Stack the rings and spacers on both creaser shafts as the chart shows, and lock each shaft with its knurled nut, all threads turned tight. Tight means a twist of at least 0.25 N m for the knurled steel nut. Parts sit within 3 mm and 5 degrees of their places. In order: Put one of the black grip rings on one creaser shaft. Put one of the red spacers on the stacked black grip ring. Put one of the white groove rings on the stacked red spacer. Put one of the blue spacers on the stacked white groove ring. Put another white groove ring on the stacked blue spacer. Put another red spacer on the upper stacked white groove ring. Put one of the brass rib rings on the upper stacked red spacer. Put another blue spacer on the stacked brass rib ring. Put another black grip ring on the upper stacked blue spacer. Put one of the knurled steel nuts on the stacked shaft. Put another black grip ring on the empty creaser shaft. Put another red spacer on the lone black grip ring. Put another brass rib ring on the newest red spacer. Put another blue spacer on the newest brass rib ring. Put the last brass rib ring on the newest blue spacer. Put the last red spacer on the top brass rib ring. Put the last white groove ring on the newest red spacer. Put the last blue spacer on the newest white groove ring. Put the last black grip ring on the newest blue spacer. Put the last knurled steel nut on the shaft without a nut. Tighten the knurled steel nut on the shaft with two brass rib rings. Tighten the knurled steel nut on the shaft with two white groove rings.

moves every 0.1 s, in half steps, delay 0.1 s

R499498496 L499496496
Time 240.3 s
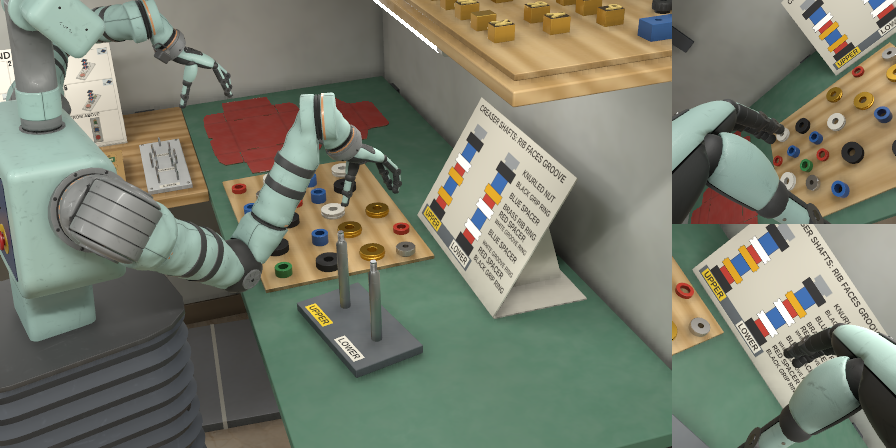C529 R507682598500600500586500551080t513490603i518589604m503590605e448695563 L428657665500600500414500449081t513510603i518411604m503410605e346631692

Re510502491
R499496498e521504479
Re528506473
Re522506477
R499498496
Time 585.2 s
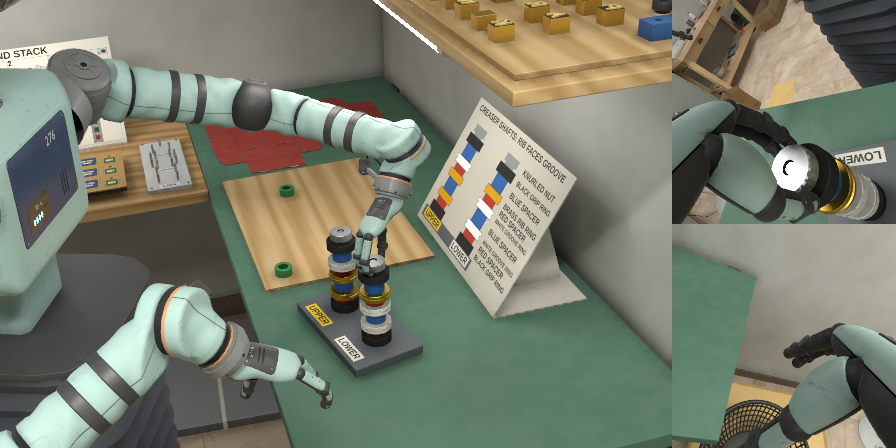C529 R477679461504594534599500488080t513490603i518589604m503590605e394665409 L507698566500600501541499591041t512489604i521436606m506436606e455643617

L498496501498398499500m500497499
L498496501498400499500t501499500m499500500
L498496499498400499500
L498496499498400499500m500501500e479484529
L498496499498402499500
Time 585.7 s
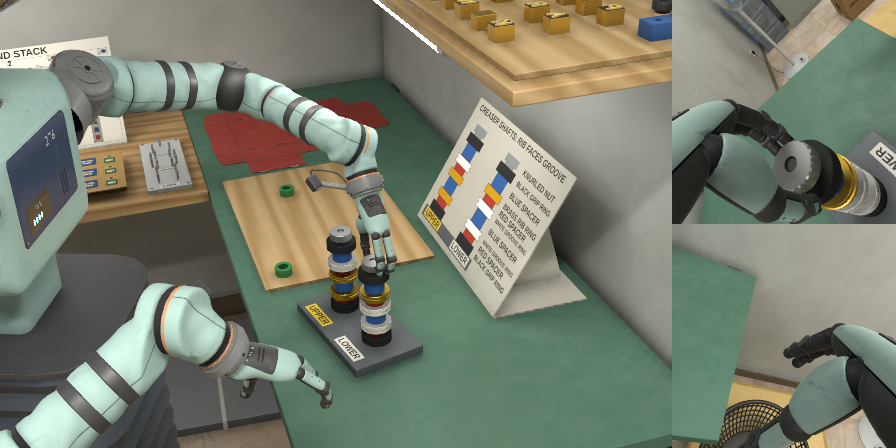C529 R476679461504594534599500488080t513490603i518589604m503590605e394665409 L508698566499600502449498586047t513490604i520431606m505431605e445639634

L498496499498402499500
L498496501499402498500
L501496502499402498500
L500496500500404500500
L498496501502420499500
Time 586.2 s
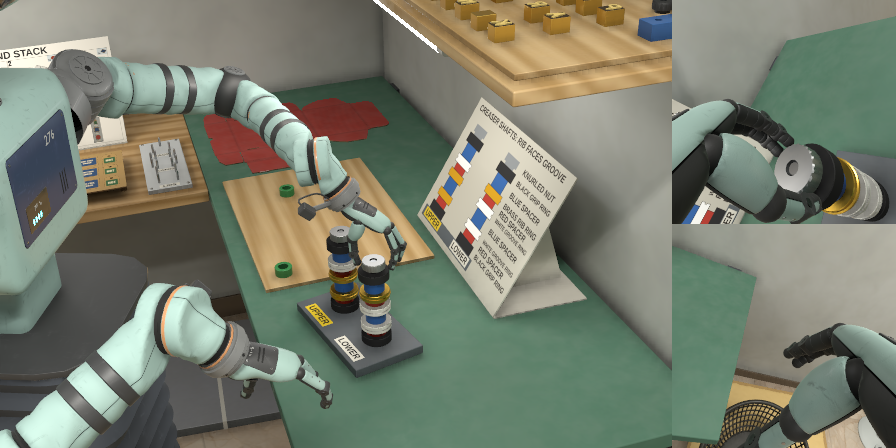C529 R476679461504594534599500488080t513490603i518589604m503590605e394665409 L508698566499600499400500510046t513490604i520431606m505431605e445644632

L496496501502440499500
L496498501502466499500
hold
hold
hold
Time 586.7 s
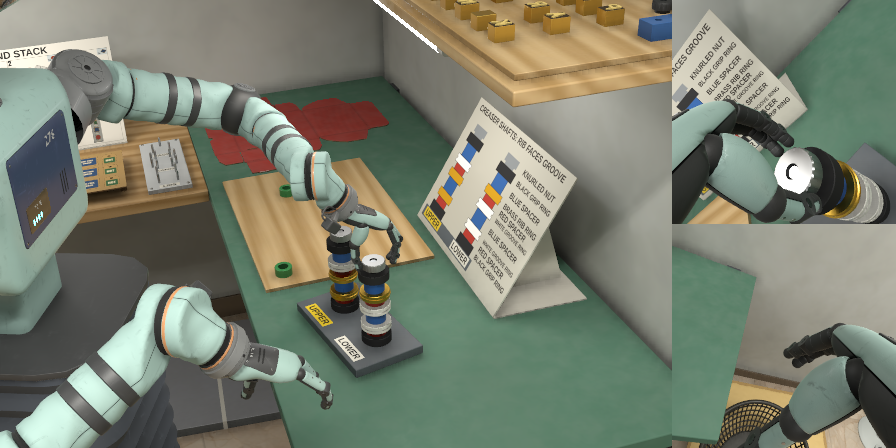C529 R477679461504594534599500488080t513490603i518589604m503590605e394665409 L508697566500600500407500464046t513490604i520431606m505431605e449648624

hold
L498498499500502500500t500495500i500505499m500504500
hold
Lt500495500i500505500m500504500
Lt500501500i500504500m500504500
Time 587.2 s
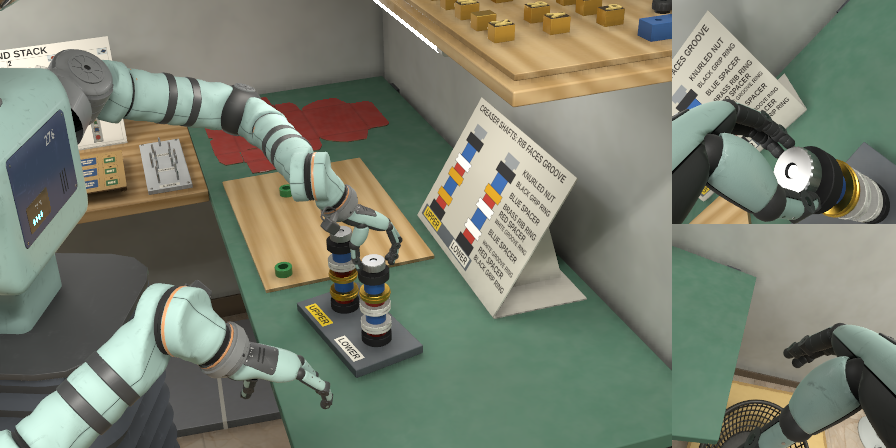C529 R476679461504594534599500488080t513490603i518589604m503590605e394665409 L508698566500600500406500465041t513488604i520435605m505434605e449648624

Li500504500m500504500
L498496501500504500500i500504500m500504500
L498496501500524500500i500504500m500504500
L498498501500546500500i500502500m500504500
L496498501498570501500i500499500m500504500
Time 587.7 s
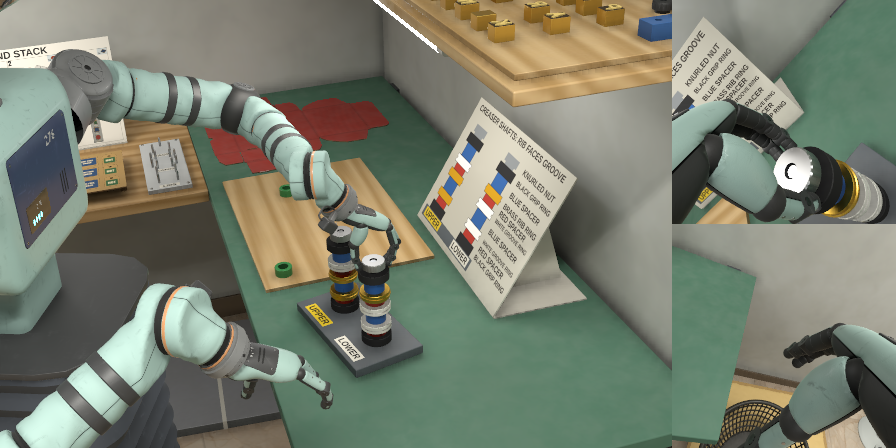C529 R477679461504594534599500488080t513490603i518589604m503590605e394665409 L508697566500600500404500472037t513489604i520440605m505440605e448648625

L496498499498590501500t500495500i500502500m500501500
L496498499500598500500t501487499i500505499m500504499
L495498497499600502500t501482497i499509498m500507497
L495496497499600502500t501483497i499510498m500508497
L496496499498600499500t501485497
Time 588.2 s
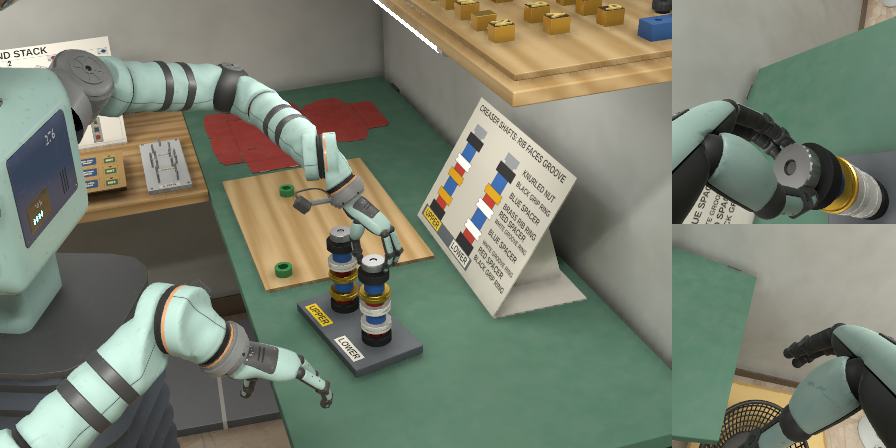C529 R476679461504594534599500488080t513490603i518589604m503590605e394665409 L507698566499600501415499552033t513485604i520439605m505440605e443641635

L496496499498598499500
L496496499498600501500
L496496499498602501500
L494496500498600501500
L494496500500600500500
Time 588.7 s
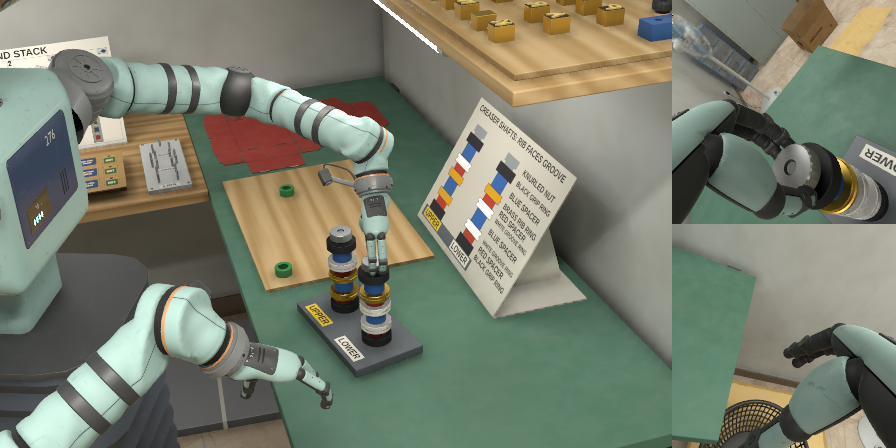C529 R477679461504594534599500488080t513490603i518589604m503590605e394665409 L507698566500600500494500600033t513485604i520439605m505440605e448642628

L494496502500598500500
L494494502500580500500
L494494502502558499500t502488498i499509498m500507498
L495494504502532499500t502491498i499507498m500505498
L495494504502510499500t502488498i499508498m500506498
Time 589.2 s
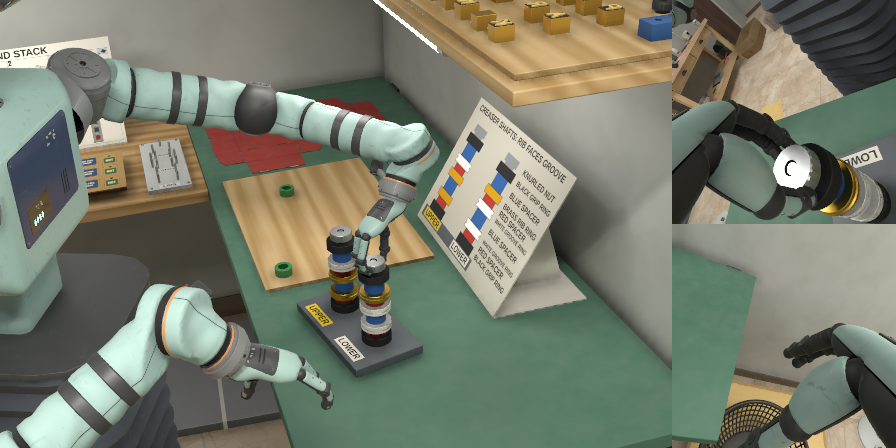C529 R477679460504594534599500488080t513490603i518589604m503590605e394665409 L507698565499600499568501574033t512485604i520440605m505441605e459642607

Lt502486498i499509498m500507498
Lt502484497
Lt501488498i500507498m500505498
Lt500496499i500502499m500502499
L497496503500494500500t500501500i500499500m500499500
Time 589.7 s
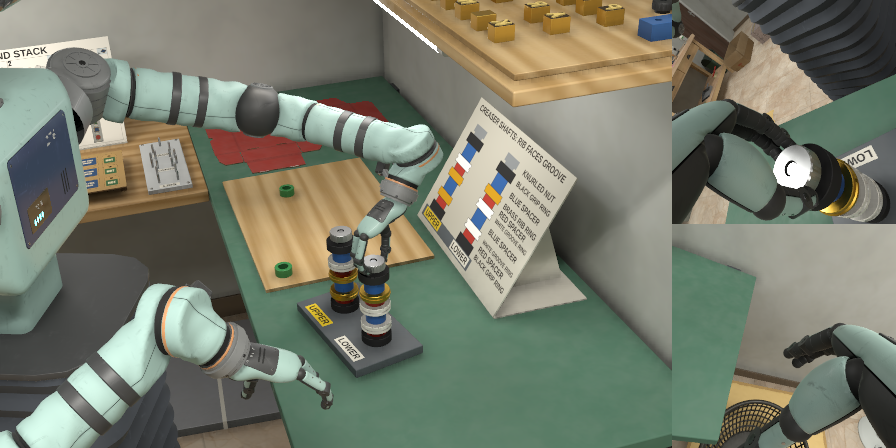C529 R477679461504594534599500488080t513490603i518589604m503590605e394665409 L507698565499600500571501570033t513486604i520440605m505441605e459642606

L497496503500476500500t500502500i500499500m500499500
L497496503500454500500t500502500i500498500m500498500
L497496503500430500500t500502500i500497500m500498500e471504571
L499498502500412500500t501504500i500494500m500493500
L501498502500404500500t500503500
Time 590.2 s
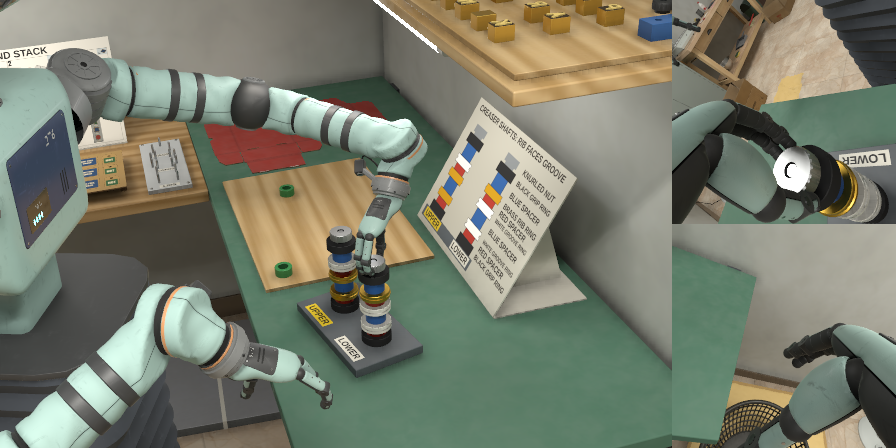C529 R476679461504594534599500488080t513490603i518589604m503590605e394665409 L507698566499600501536500593040t512489604i520436605m505437605e455643616

L501496502499402498500t500501500m500495500
L500496500499404498500t500499500
L500496500499404498500i500499500
L498498501499404498500
L496498499498404501500
